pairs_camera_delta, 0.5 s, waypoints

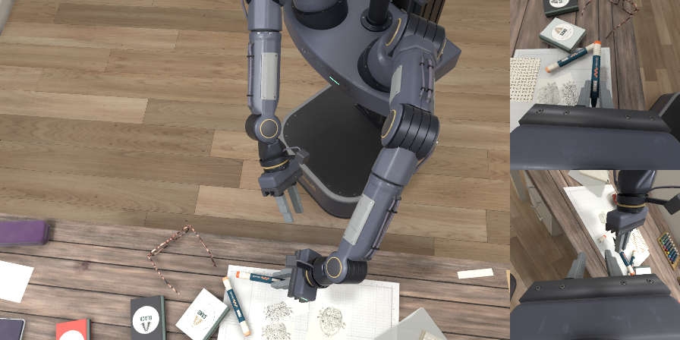R 92 103 1275, 33 90 28, -57 43 -70, 36. L 56 267 1284, -62 27 74, 20 -85 48, 15. Camera 1342, -8 -43 -90

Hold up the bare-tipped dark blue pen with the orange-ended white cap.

R: position x=+0 y=+0 z=+0 | L: position x=+51 y=-50 z=-14 rotation rx=-11.5 ry=+1.9 rz=+15.8 grip=-15
